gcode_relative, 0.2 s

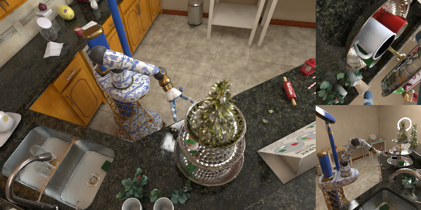R 629 71 172, 80 -8 -59, 59 -5 81, 142, tips 0 -111 126, 73 42 146, -73 42 146. Base. Camera 1078 -340 1110, -51 30 -81, 63 77 -12

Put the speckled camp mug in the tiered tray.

G91 G1 X-10.5 Y2.3 Z10.3
